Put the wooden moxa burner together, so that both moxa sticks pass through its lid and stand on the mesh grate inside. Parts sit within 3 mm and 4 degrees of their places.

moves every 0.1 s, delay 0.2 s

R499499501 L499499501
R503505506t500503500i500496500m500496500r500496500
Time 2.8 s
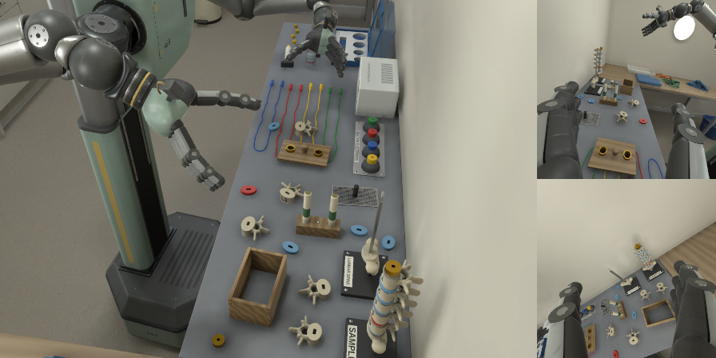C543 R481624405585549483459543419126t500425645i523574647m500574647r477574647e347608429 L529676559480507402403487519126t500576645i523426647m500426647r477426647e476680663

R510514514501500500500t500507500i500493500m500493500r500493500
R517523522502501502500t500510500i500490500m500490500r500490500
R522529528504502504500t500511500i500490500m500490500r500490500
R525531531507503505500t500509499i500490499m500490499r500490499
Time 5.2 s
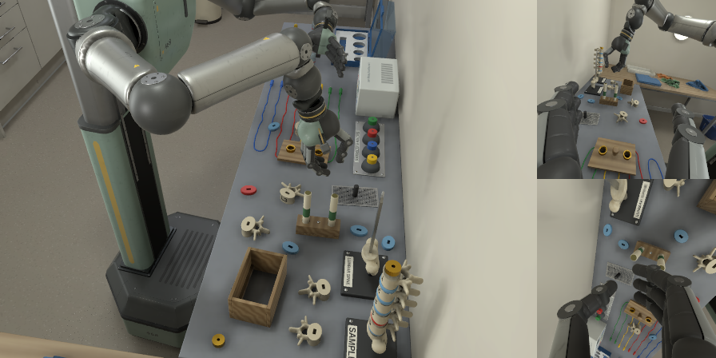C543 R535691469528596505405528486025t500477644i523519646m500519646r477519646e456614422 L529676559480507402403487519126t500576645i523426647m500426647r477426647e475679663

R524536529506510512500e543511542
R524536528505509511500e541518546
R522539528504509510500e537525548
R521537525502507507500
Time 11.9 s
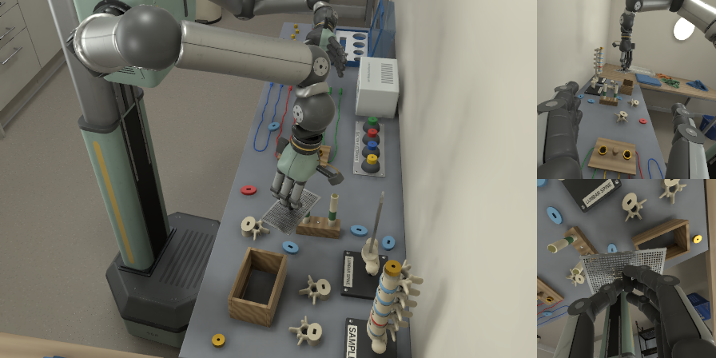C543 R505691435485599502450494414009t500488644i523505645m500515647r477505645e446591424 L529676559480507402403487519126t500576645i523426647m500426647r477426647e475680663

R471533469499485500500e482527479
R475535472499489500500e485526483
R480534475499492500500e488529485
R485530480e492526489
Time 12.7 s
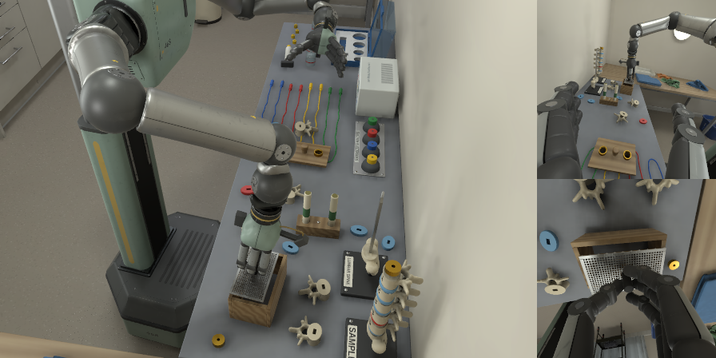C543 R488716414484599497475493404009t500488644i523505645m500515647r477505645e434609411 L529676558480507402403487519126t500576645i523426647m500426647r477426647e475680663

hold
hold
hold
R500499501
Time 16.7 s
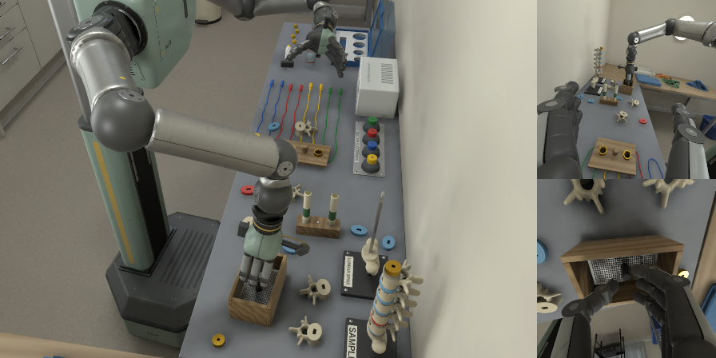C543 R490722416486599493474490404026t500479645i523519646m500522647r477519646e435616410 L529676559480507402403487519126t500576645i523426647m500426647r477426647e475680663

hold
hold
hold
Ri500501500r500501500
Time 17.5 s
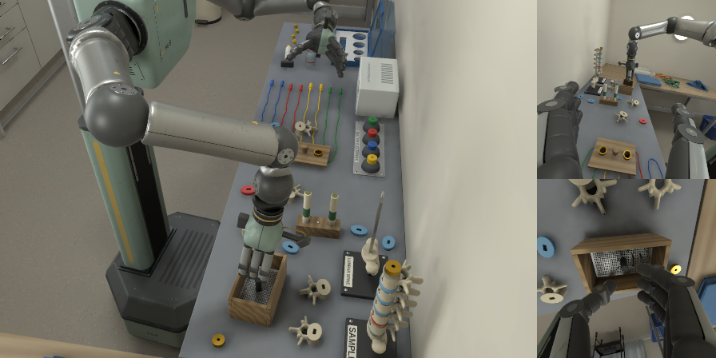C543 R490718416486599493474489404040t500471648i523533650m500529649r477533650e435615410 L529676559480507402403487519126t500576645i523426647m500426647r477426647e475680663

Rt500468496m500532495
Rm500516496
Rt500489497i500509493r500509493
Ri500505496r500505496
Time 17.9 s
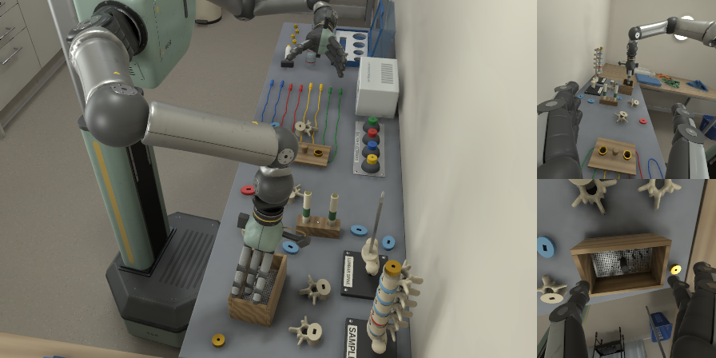C543 R490718416486599493474489404124t500431647i523598633m500572647r477598633e435615410 L529676559480507402403487519126t500576645i523426647m500426647r477426647e475680663

hold
R498497503t500501499m500498500
R495492510t500506500m500494500
R494488520499499499500t500509500m500491500
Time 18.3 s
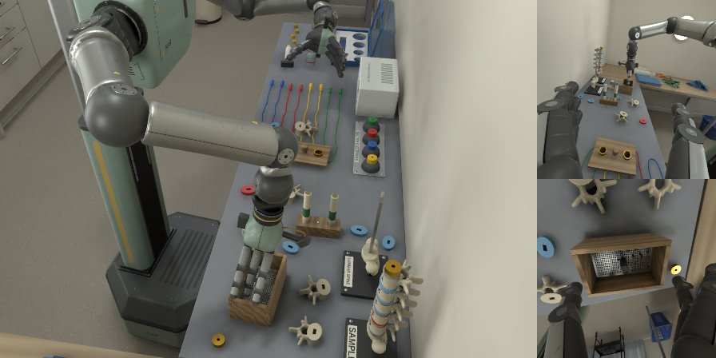C543 R490718416486599493474489404126t500425645i523603629m500573647r477603629e435615410 L529676559480507402403487519126t500576645i523426647m500426647r477426647e475680663

R494491535499497498500t500510500m500490500
R496496547500495497500t500510500m500490500
R499499554500493494500t500508499m500489499e510496504
R501501555500492492500t500506499m500489499
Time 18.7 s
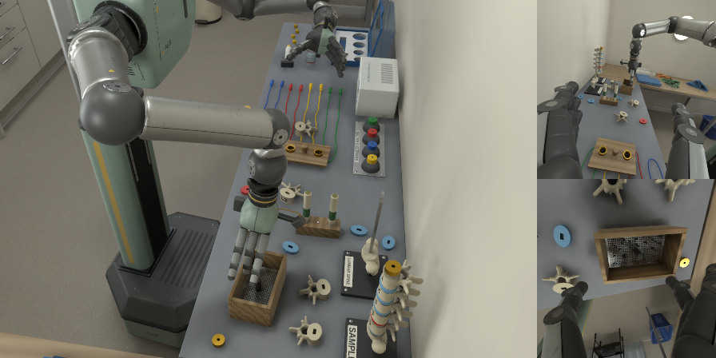C543 R488715430489599492478489403107t500436646i523603629m500561647r477603629e434614410 L529676559480507402403487519126t500576645i523426647m500426647r477426647e475680663

R502503554501491492500t500505499m500489500
R503505554501490491500t500506499m500489500
R505504554501489490500t500507500m500489501
R505505553502490491500t500509500m500488500e528501515
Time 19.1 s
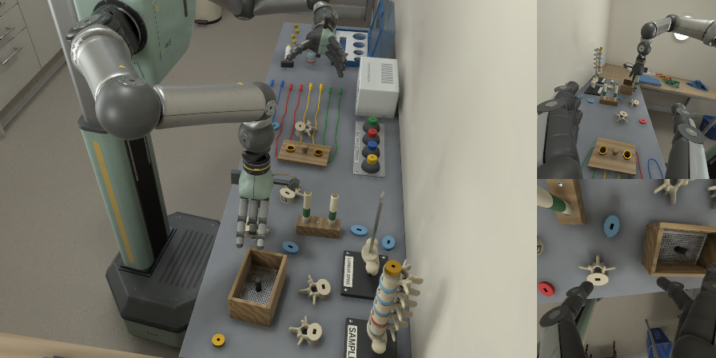C543 R490716455503600491491491401087t500443645i523603629m500548646r477603629e442613413 L529676559480507402403487519126t500576645i523426647m500426647r477426647e475680663

R506505554502490491500t500509500m500488500e532502518
R507506553502489490500t500509500m500488500e532505519
R508506553503489490500t500509500m500488500e533507523
R509506552503490491500t500509500m500489500
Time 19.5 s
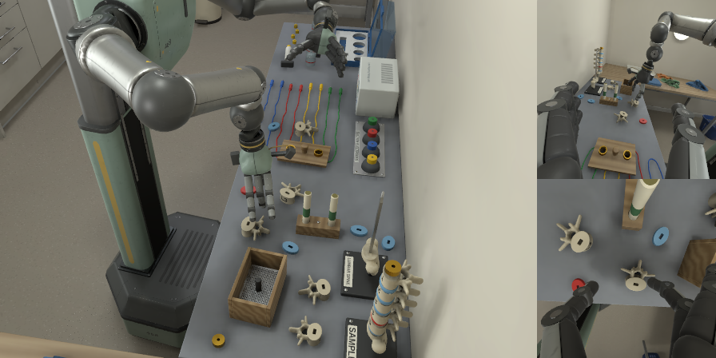C543 R493719478519598495506494400065t500452645i523603629m500535647r477603629e456614421 L529676559480507402403487519126t500576645i523426647m500426647r477426647e475679663

R511506551504490491500t500509500m500495500
R512506551504489491500t500510500m500496500
R514506550504489491500t500511500
R516507551504490491500t500512500e524514528
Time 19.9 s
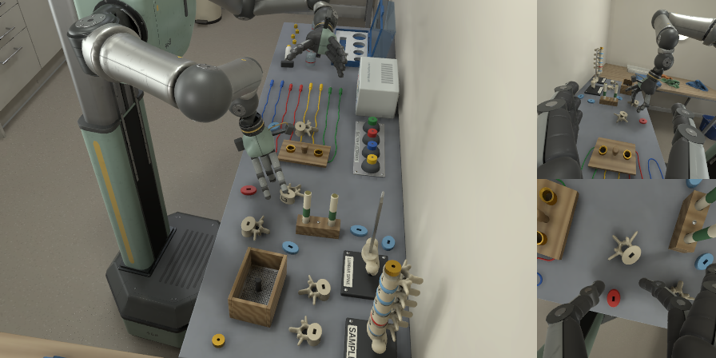C543 R499722501532595503521496402046t500462645i523603629m500525647r477603629e470619433 L529676559480507402403487519126t500576645i523426647m500426647r477426647e475680663

R517507548504491492500t500502499i500499501m500496499r500499501e521514528 Le501501498
R519507547504491492500t500501500i500499500m500499500r500499500e518516527
R521506544504493494500t500502500m500501500e516515525
R523502539503495496500t500505500i500501500r500501500
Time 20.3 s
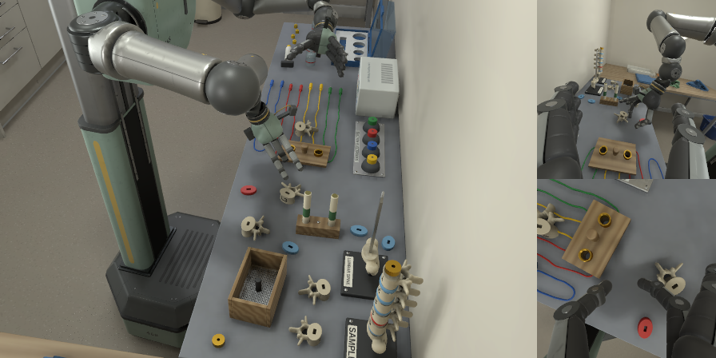C543 R507725524541590514535498406036t500469645i523602630m500522646r477602630e480626447 L529677559480507402403487519126t500576645i523426647m500426647r477426647e475680663

R520504530m500501500
R515502521501499499500t500501499m500497499
R507500509t500501500m500500501
R501499501m500499500
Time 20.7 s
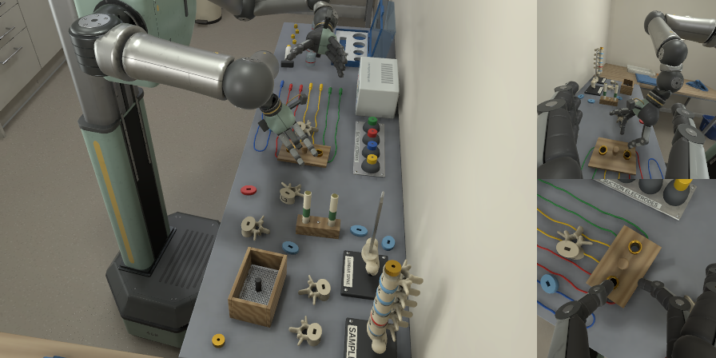C543 R517727538544588518539500408033t500473645i523603629m500523646r477603629e486629457 L530676559480507402403487519126t500576645i523426647m500426647r477426647e475680663

Rt500504500i500498502m500495499r500498502
Rt500502500i500500501m500501500r500500501
hold
hold
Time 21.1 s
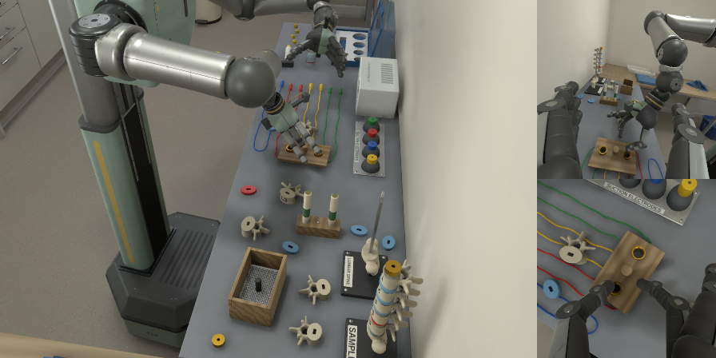C543 R517726539544588519539500408028t500475645i523602630m500521646r477602629e486629457 L529676559480507402403487519126t500576645i523426647m500426647r477426647e475680663

R499500499
R499500498i500501499r500501499
Ri500502498r500502498
R498499499
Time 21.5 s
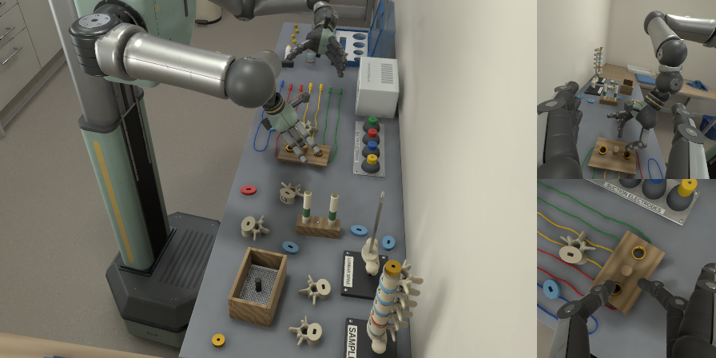C543 R517727538544588518539500408031t500475645i523601631m500524647r477601631e486629457 L529676559480507402403487519126t500576645i523426647m500426647r477426647e475680663

hold
Ri500502498m500499500r500502498
R504506501t500503500m500496500
R510515504t500504500m500495500
R511519506t500504500i500502498m500495500
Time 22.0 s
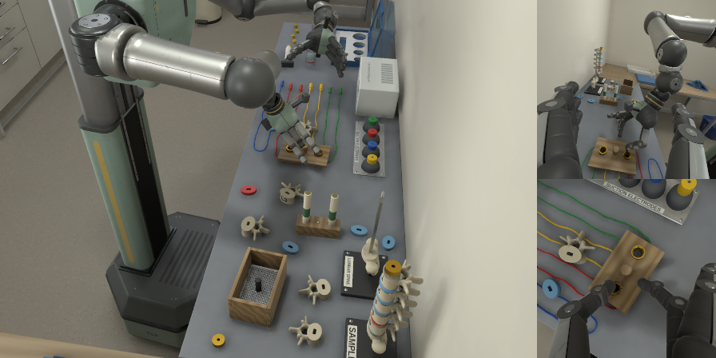C543 R517727538544588519539500408031t500475645i523601631m500523647r477601631e486630457 L529676559480507402403487519126t500576645i523426647m500426647r477426647e475680663

R510518505t500504500m500495500
R506513502501501499500t500504500m500495500
R501505500t500504501m500495500
Rt500504501m500500499
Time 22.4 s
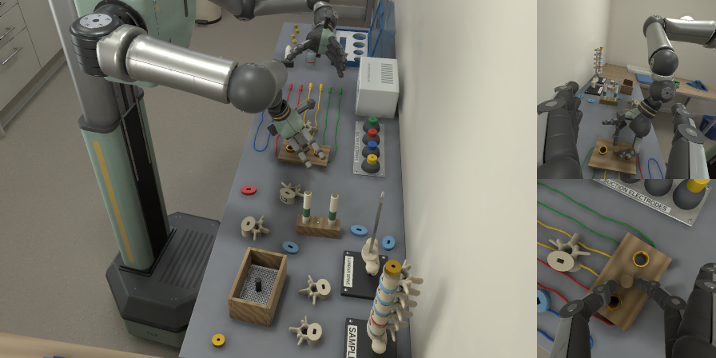C543 R522735541544588518539500408021t500479645i523600632m500518647r477600631e486636460 L530676559480507402403487519126t500576645i523426647m500426647r477426647e475680663

Rt500503499i500502498m500492497r500502498
Rt500509496i500499501m500483493r500499501
Rt500514493i500496503m500475489r500496504
Ri500494505r500493505
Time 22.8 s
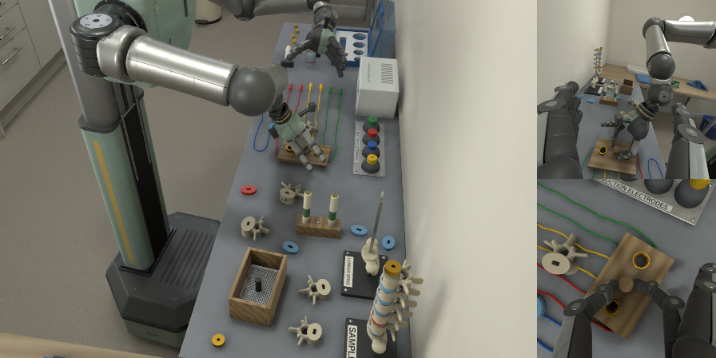C543 R522736541545587519538500408016t500481645i523599633m500515646r477599632e486636460 L529676559480507402403487519126t500576645i523426647m500426647r477426647e475680663

Rt500516493i500493505m500476489r500493506
Rt500513495i500493505m500481492r500493505
Rt500508497i500494504m500488496r500493504
R499498500t500507498i500494504m500490497r500493504
Ri500495503r500494503
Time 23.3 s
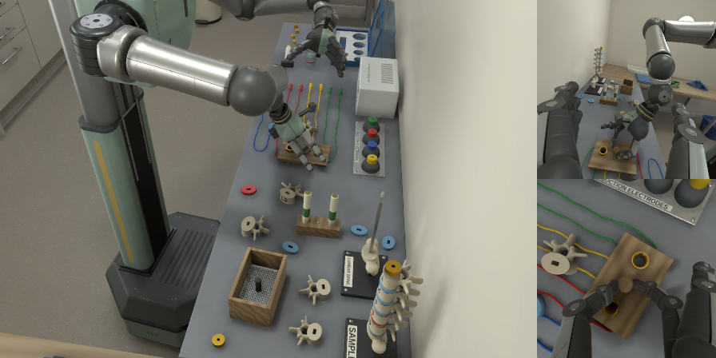C543 R522736541545587519538500408016t500481644i523591638m500515646r477591638e486636460 L529676559480507402403487519126t500576645i523426647m500426647r477426647e475680663

R499498500m500489496r500493504
Ri500497501r500493503
Ri500497501
Ri500497502r500496502
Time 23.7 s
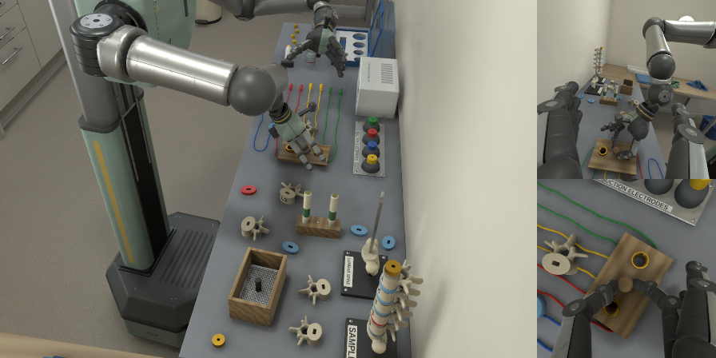C543 R523736541545587519538500408017t500481645i523585642m500515647r477583643e486636460 L529676559480507402403487519126t500576645i523426647m500426647r477426647e475680663

Ri500495502
R499496499
R499492499i500498501
R499488500i500498501
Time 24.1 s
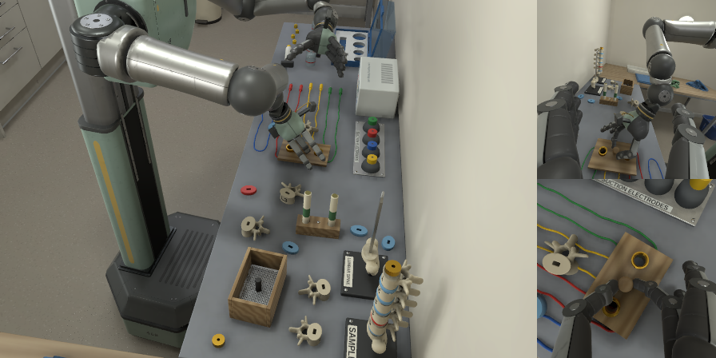C543 R523736541545587519538500408017t500481645i523581644m500515647r477578645e486636460 L529676559480507402403487519126t500576645i523426647m500426647r477426647e475680663

R498481499
R498468496500501500500t500509497m500487495
R496457491500503500500t500510496m500485494
R493453483500508500500t500512496m500482493
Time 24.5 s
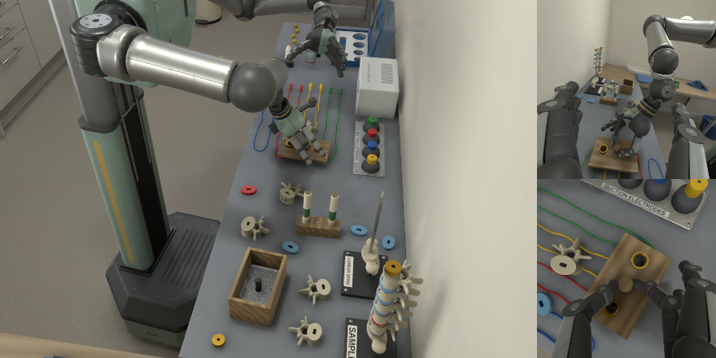C543 R522729540545587519538500408017t500481645i523578645m500515647r477578645e486630459 L530676559480507402403487519126t500576645i523426647m500426647r477426647e475680663

R491454476500512500500t500513495m500480492
R490459469499515500500t500515494m500478490
R488467464499518500500t500516493m500477489e491470489
R487474462500519500500e489464492
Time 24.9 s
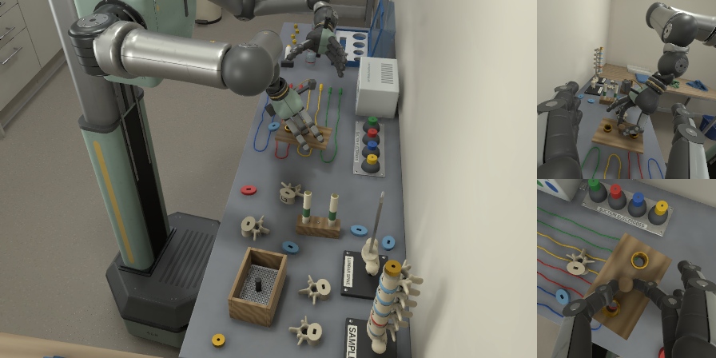C543 R520709532547587513526500403016t500481645i523578645m500515647r477578645e483616454 L529676559480507402403487519126t500576645i523426647m500426647r477426647e475680663

R487478460500519500500e487460495
R486483459500519500500e485461496
R486486458500519500500e483466493
R486489457500519501500e482470492
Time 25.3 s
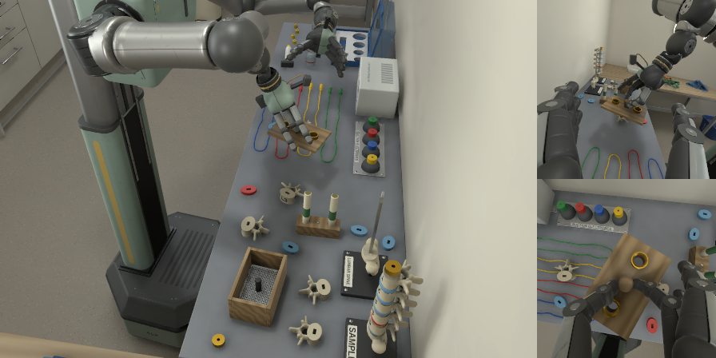C543 R515698515549587499498500400015t500482644i523578645m500515647r477578645e478600451 L529676559480507402403487519126t500576645i523426647m500426647r477426647e475680663

R486491456500519501500e482479488
R486494456500519500500e484489485
R486497457499519500500e486492486
R486498456499519500500e484486490
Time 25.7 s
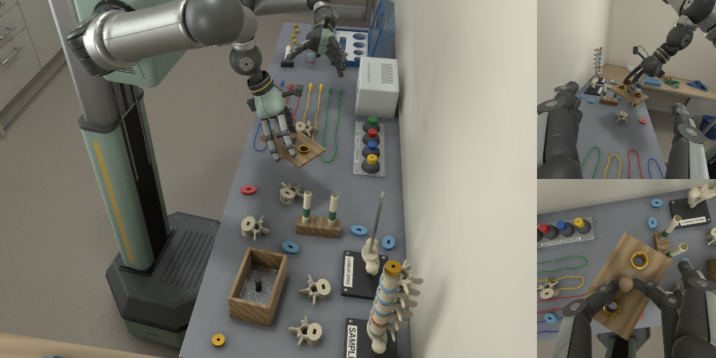C543 R509694496546588486469501405015t500482644i523578645m500515647r477578645e469590445 L529676559480507402403487519126t500576645i523426647m500426647r477426647e475680663

R486500457500518500500e482490487
R486502457500518500500e483499482
R486504456500519500500e485505481
R486506456499519500500e486507480
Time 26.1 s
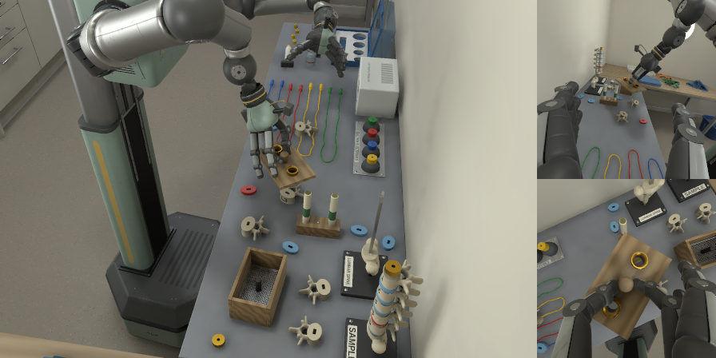C543 R503694477540587473444501417015t500482644i523578645m500515647r477578645e462587438 L529676559480507402403487519126t500576645i523426647m500426647r477426647e475680663

R486508457499519500500e486509480
R487510458500518500500e485510481
R487511457500518500500
R486515456500518500500
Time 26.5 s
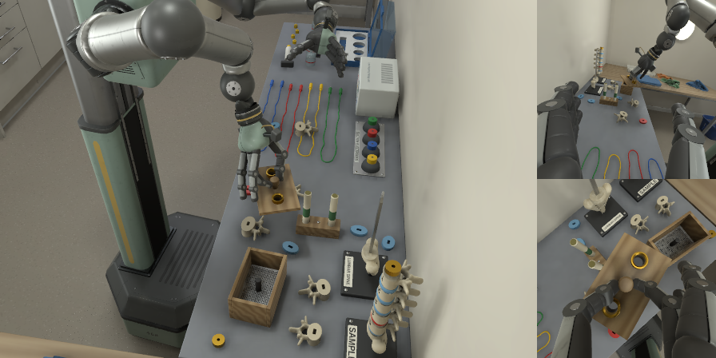C543 R497698457531588463422501437015t500482644i523578645m500515647r477578645e455591429 L529676559480507402403487519126t500576645i523426647m500426647r477426647e475680663

R486519456499516500500
R486522458499512500500
R488523462500508500500
R490520470500505500500
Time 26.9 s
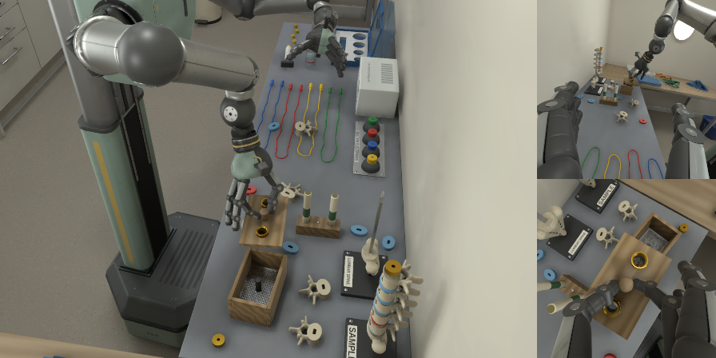C543 R491706438520587456409500459015t500482644i523578645m500515647r477578645e446599419 L529676559480507402403487519126t500576645i523426647m500426647r477426647e475680663

R493515480
R496507491
hold
hold
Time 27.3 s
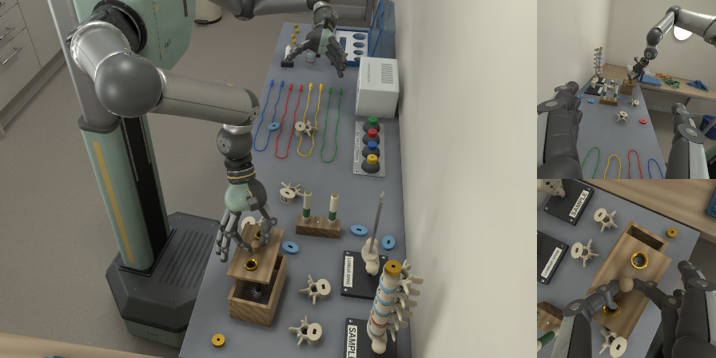C543 R488714426517588455407500465015t500482644i523578645m500515647r477578645e439605414 L529676559480507402403487519126t500576645i523426647m500426647r477426647e475680663

R499499501
R500499497500501501500e498504498
R502500488502501504500e491510494
R504501480503502506500e490512493
